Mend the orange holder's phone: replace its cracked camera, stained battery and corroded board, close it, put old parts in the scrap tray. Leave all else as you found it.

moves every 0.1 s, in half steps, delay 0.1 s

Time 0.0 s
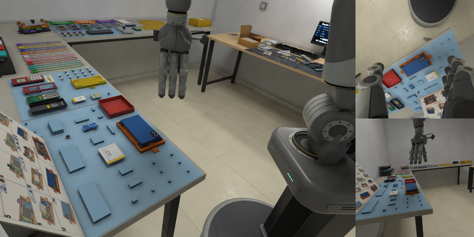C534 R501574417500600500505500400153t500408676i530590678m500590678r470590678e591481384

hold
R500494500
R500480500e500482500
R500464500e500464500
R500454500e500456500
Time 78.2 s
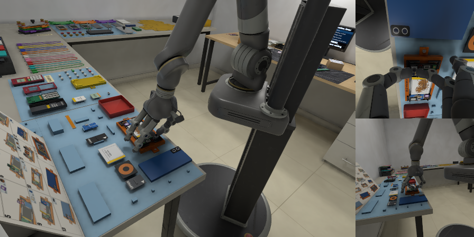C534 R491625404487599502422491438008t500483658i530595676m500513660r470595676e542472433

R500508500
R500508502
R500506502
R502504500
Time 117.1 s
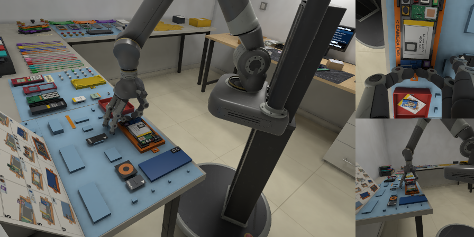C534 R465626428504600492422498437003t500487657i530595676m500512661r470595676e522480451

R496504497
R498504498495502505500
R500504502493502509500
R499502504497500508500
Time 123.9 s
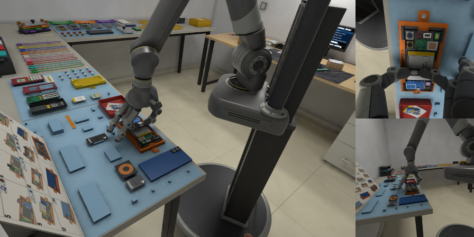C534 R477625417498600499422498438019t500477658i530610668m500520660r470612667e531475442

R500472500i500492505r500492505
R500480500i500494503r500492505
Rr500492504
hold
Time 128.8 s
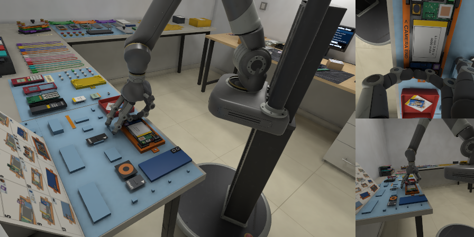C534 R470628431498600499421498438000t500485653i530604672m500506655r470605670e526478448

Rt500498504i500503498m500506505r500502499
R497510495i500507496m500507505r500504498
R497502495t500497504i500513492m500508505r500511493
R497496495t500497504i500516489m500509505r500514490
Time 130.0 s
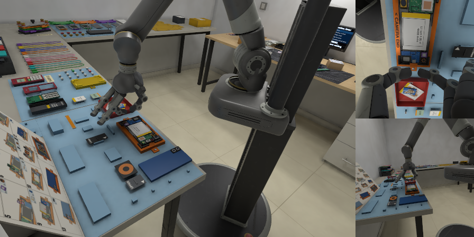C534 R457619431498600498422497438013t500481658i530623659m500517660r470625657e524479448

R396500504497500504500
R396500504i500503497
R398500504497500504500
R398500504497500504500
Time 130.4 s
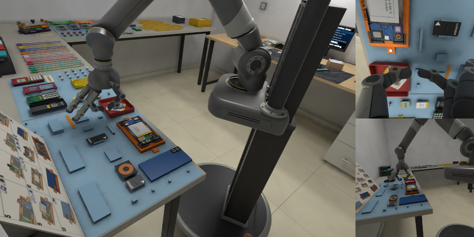C534 R434619432497600497422495438013t500481658i530623659m500517660r470625657e512488449

R398500504
R399500502499500504500
R399502502497500506500
R407512503497500506500
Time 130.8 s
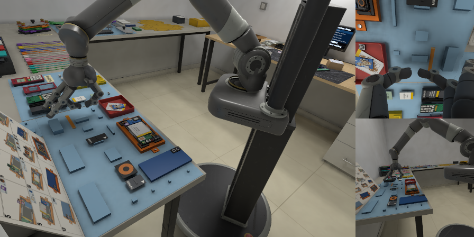C534 R411619433495600495422493438013t500481658i530622659m500517660r470625657e499501450

R419528503
R445536500499500504500
R474534498
R494522499
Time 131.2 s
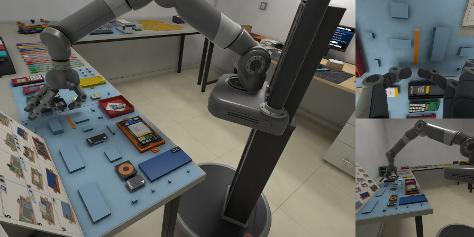C534 R399626433494600495422492438013t500481658i530622659m500517660r470625657e491514450

R500510500
R502506500
hold
hold
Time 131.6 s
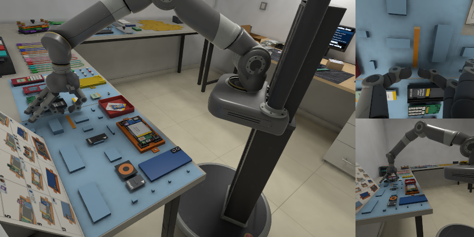C534 R399628433493600495422491438013t500481658i530622659m500517660r470625657e491514450

R500506500
R500514500
R500518500
R500514498
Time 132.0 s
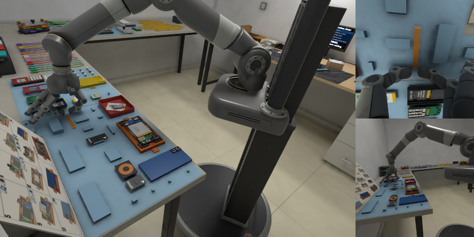C534 R399630433493600495422491438013t500481658i530622659m500517660r470625657e490515450

R500510498
R498508500
hold
R500504500
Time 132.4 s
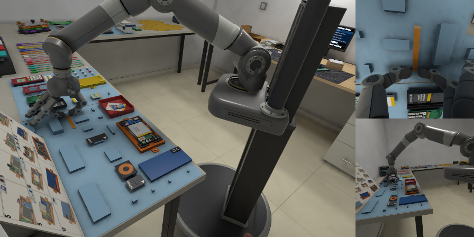C534 R399632433493600495422491438013t500481657i530622659m500517660r470625657e490516449

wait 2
Rt500504501i500502498m500496500
Rm500495500
Rt500504500m500495500
Rt500504500m500495500
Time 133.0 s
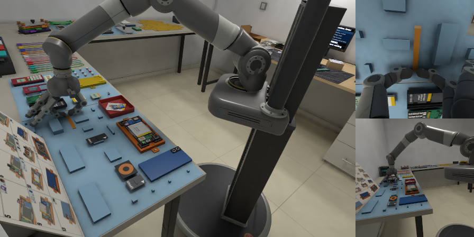C534 R399632433493600495422491438006t500484658i530622660m500513660r470625657e490516449

Rt500500499m500498499
Rt500503497i500500499m500492495r500495504
Rt500506496i500497503m500487492r500493506
R500502500t500508496i500493505m500486491r500493506
Rt500509496i500493505m500485491r500492506
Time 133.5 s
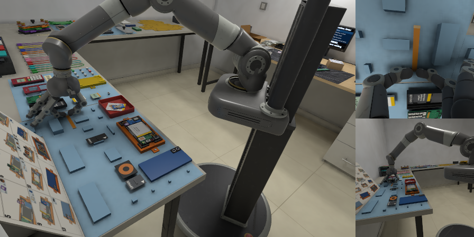C534 R399632433493600495422491438006t500484657i530618663m500513660r470620661e490516449

R500500500i500493505r500492506
R500496500i500492505r500492506
R500490500i500492505r500492505
R500484500i500492505r500492505
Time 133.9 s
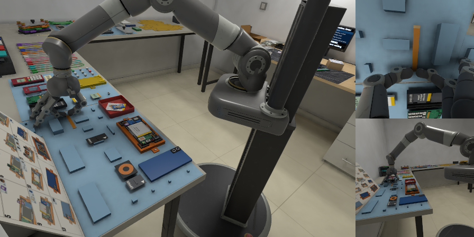C534 R399631433493600495422491438006t500484658i530608669m500512660r470611668e490516449

R500476500i500493504r500492505
R500472500i500494503m500486492r500492505
R500480500
Ri500497501
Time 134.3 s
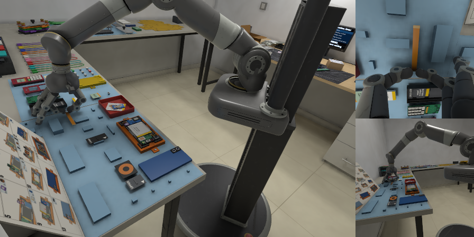C534 R399626433493600495422491438005t500483658i530600674m500512660r470601674e491513449

Ri500497501
Ri500496501
R502498500
R508484499
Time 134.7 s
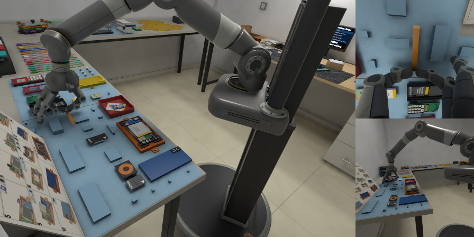C534 R399626433493600495422491438005t500483658i530595676m500512660r470599675e491513449

R518470499
R549470495500500498500
R580480491
R596488489502500498500
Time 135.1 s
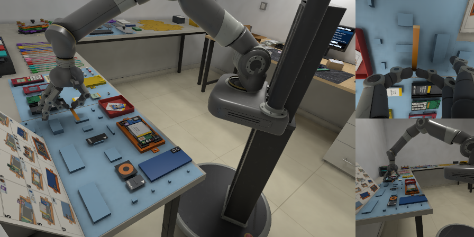C534 R409621432493600495422491438005t500483658i530595676m500512660r470599675e498503450

R600494490503500496500
R601500488
R598500490503500496500
R600498490503500496500
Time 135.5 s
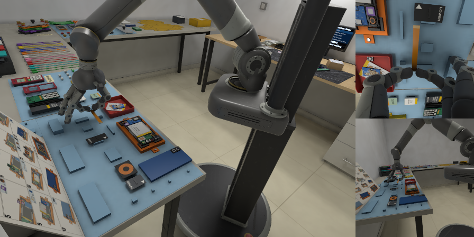C534 R431620429494600496422493438005t500483658i530595676m500512660r470599675e510490448

R601500488503500496500
R599500488503498494500
R599500488
R596502489501500496500
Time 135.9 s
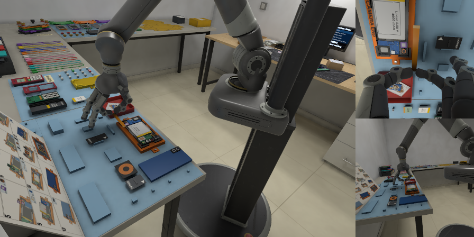C534 R453620426496600498422496438005t500483658i530595676m500512660r470599675e522481447

R590506491503500496500
R568514493
R541522496
R516522498
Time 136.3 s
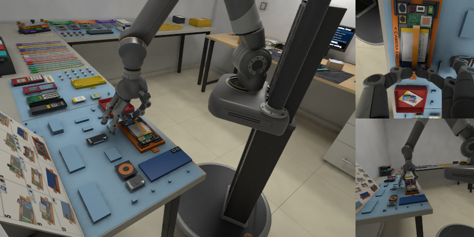C534 R468623424497600499422497438005t500483658i530595676m500512660r470599675e528477445

R504518499
R500514500
R500510500
hold
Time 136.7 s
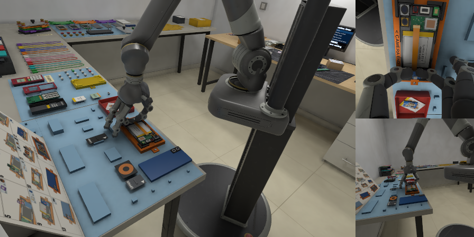C534 R469626424498600499422498438005t500484658i530595676m500512660r470599675e526478445

hold
hold
R500500500t500507495m500490494
R500498500t500503498m500496498
Rt500499500m500501500
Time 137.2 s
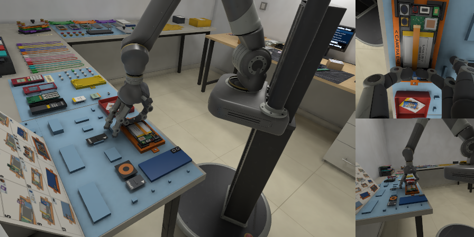C534 R469626424498600499422498438006t500484658i530595676m500512660r470599675e526478445

R500496500t500498500m500502500
R500492502t500496500m500504500
R500492498t500497500i500509496m500504500r500507496
R509492477498502502500t500499500i500516492r500514491
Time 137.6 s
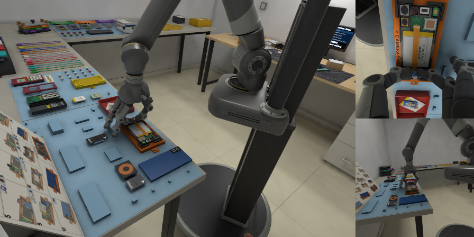C534 R469625424498600499422498438010t500481658i530595676m500515660r470599675e527478445

R517492454495502503500i500521488r500515490
R522496447495500505500i500519488r500515490
R519502450495500505500i500514490r500513490
R510508469497500504500i500508493r500509492
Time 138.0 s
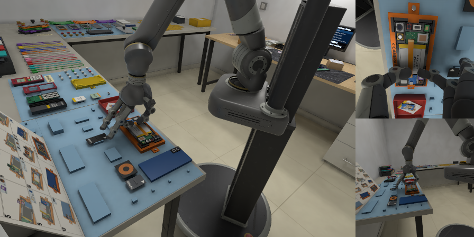C534 R472624414495600496422494438013t500481658i530618663m500517660r470617664e530476441

R505510491i500504496r500506495
R502510500i500503497
R500508502
R500510500
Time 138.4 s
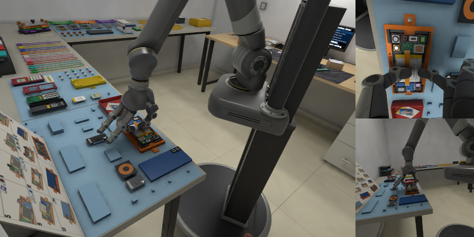C534 R473626412494600496422492438012t500482657i530620661m500517660r470625657e529477440

R498514500
R498516500i500505496
R498516500
Rt500498504i500502498
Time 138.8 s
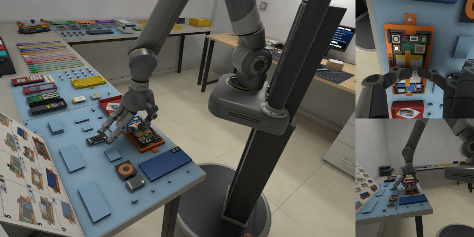C534 R473627412494600496421493438011t500482655i530624658m500517660r470625657e528477440

hold
Rt500498505
hold
Rt500497506
hold
Rt500496507
R498510500
R498504500t500495507
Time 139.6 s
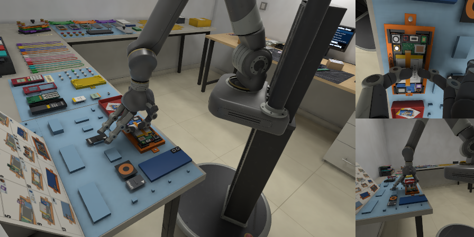C534 R473626412494600496422493438011t500482657i530625657m500517660r470625657e529477440

R498500500
R500494500
R500488500t500496503
R498482500
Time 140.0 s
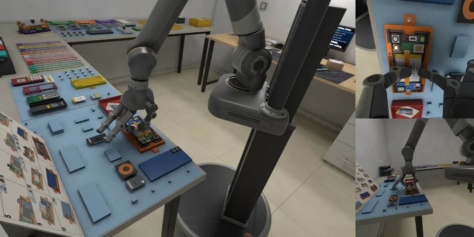C534 R473625411494600496422493438014t500479662i530625657m500517660r470625657e530476441

R483476494t500501498
R465474487t500502496
R439482475t500503496
R420492468500500498500
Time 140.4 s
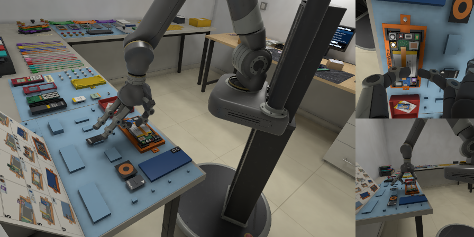C534 R467620410494600495422492438014t500480660i530625657m500517660r470625657e529477441

R410500465502500498500
R410502465502500498500
R418510466
R429520472500500500500
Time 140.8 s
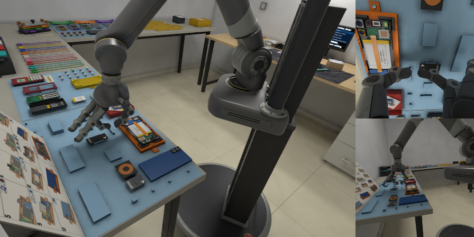C534 R448619402496600497421495438013t500481658i530625657m500517660r470625657e516486436

R456526484
R483524494
R496516499
R500508500
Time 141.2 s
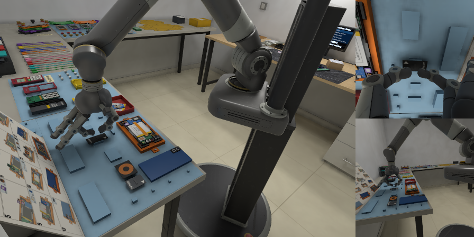C534 R440625399497600497421495438013t500481658i530625657m500517660r470625657e510492434

hold
hold
hold
R502508500
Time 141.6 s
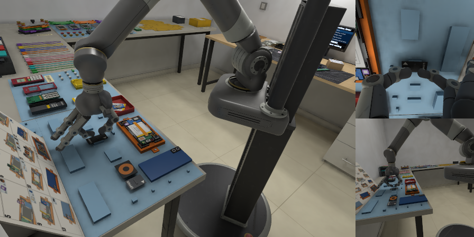C534 R440625399496600497421495438013t500481658i530625657m500517660r470625657e510492434

R502516498
R502518498
R500514500
R500510502
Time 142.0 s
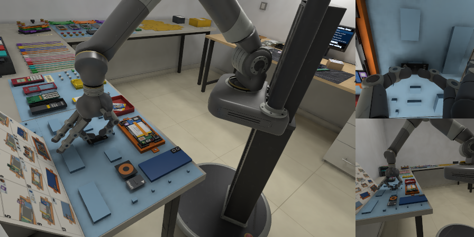C534 R440628399496600497421495438013t500481658i530625657m500517660r470625657e509493434

R500508500
hold
hold
Rt500503500m500496500
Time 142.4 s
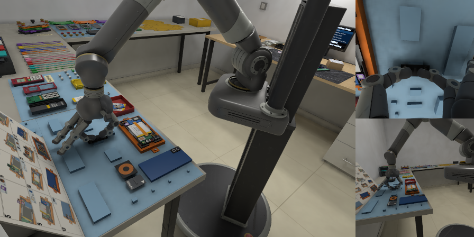C534 R440629399496600497421495438012t500481658i530625657m500517660r470625657e508494434

Rt500504500m500495500
Rm500495500
Rt500503501m500495500
Rt500503501m500495500
Rt500503501m500495500
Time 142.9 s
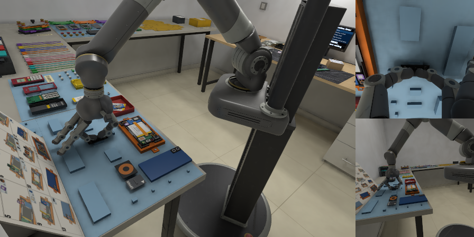C534 R440629399496600497421495438002t500486657i530625657m500511660r470625657e508494434

Rt500503500m500500499
Rt500504500
Rt500501499i500498501m500494497r500499501
Rt500504497i500493506m500488494r500495504
Rt500506495i500493506m500483491r500491507
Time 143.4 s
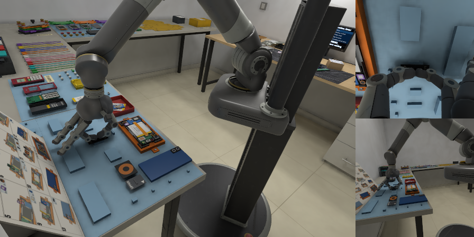C534 R440629399496600497421495438000t500489658i530623658m500510660r470624657e508494434

R500500500i500492506m500485491r500492506
R500496502t500508495i500492506m500485491r500492506
R500490502i500492506r500492505e507494495
R500484500i500492505r500492505
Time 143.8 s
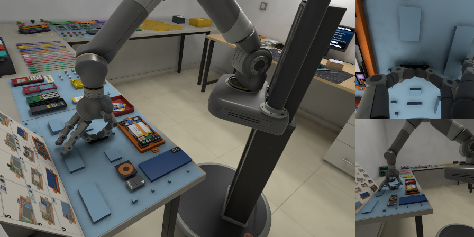C534 R440629399496600497421495438000t500488658i530613666m500509660r470614665e509493433

R500476498i500492505r500492505
R500472500i500492505r500492505
R500480502i500492505r500492505
Ri500492504r500492504
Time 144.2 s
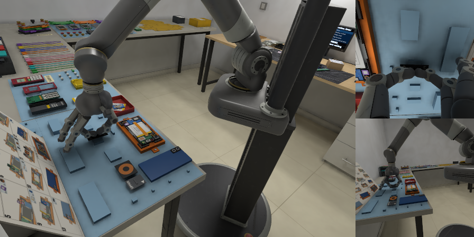C534 R440624399496600497421495438000t500488658i530604672m500509661r470604672e511491434

R500500500i500495502r500493503
hold
R502498500i500497501r500497502
R507486507
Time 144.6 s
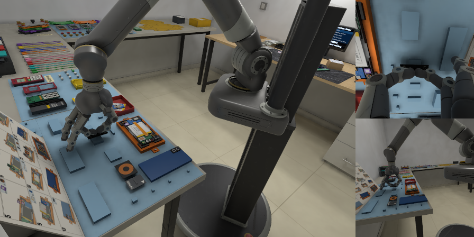C534 R440624399496600497421495438000t500488658i530597675m500509661r470596675e511491434

R516476518
R537478540500500498500
R556486560502500498500
R567494570502500498500
